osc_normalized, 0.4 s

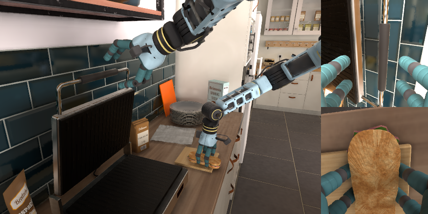R 477 -251 27, 7 -1 -100, 15 99 0, 44, tips 19 -30 131, 19 31 131, -19 30 131, -19 -29 131. L 655 100 452, 87 -5 -49, 49 -2 87, 61, tips 19 39 131, 19 -39 131, -19 -39 131, -19 38 131. Camera 342 596 540, 36 -88 -31, -93 -37 -1

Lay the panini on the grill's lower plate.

[0.002, -0.003, 0.100, 0.000, 0.005, 0.001, 0.69, 0.000, 0.026, -0.005, 0.000, -0.024, 0.001, 0.000, -0.022, 0.000, 0.000, 0.019, -0.002, 0.000, 0.000, 0.000, 0.000, 0.000, 0.000, -0.11, 0.000, 0.000, 0.000, 0.000, 0.000, 0.000, 0.000, 0.000, 0.000, 0.000, 0.000, 0.000]
